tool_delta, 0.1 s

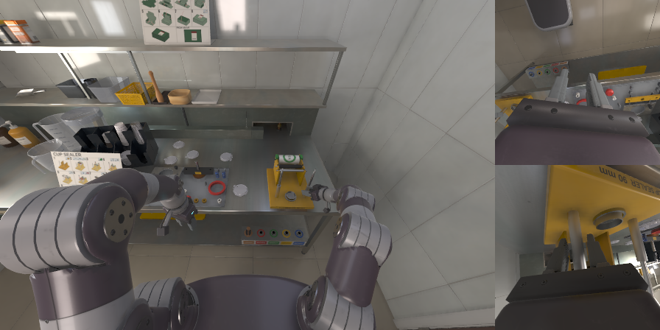R 351 791 598, -36 67 65, -87 0 -49, 36. L -224 590 294, 0 100 1, -93 0 36, 36. Base. Camera 883, 0 69 72, 100 0 0

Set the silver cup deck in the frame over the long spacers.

R500500490500500500500 L493509507500500487500 B500500500
